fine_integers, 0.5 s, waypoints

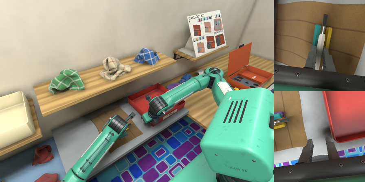R 513 -118 906, 35 -2 -94, -6 -100 -1, 30. L 589 36 877, 48 -24 -85, -87 2 -49, 15. Base. Camera 65 281 1605, 64 -46 -61, -59 -81 -1
51328,-11771,90596,30848,-969,5609,2968,58870,3633,87704,-19279,20899,-7672,1468,0,0,0

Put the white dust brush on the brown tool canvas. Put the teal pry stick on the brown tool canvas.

51331,-11781,90593,30849,-971,5609,2968,58883,3633,87557,-19277,20894,-7675,675,-10,-13,1
